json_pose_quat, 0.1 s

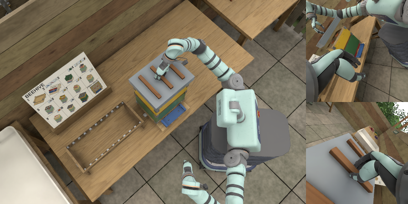R 583 -167 405, 1 1 -100, 69 72 2, 15, tips 13 26 104, 18 53 105, 4 53 106. L 427 298 287, 0 0 -100, -12 99 0, 26, tips 12 -20 104, 17 -58 106, 3 -59 106. Base. Camera 582 452 1740, 3 -33 -94, -100 -6 -1
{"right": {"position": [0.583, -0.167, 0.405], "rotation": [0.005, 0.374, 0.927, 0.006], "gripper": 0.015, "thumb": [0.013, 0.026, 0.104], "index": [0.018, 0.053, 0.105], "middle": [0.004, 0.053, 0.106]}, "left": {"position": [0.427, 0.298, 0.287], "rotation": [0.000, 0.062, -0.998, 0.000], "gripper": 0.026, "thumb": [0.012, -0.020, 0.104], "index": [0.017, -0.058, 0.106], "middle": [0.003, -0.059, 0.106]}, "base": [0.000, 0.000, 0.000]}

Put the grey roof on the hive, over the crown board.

{"right": {"position": [0.583, -0.162, 0.383], "rotation": [0.003, 0.373, 0.928, 0.009], "gripper": 0.000, "thumb": [0.015, 0.046, 0.097], "index": [0.017, 0.040, 0.101], "middle": [0.004, 0.044, 0.102]}, "left": {"position": [0.427, 0.298, 0.288], "middle": [0.003, -0.059, 0.105]}}
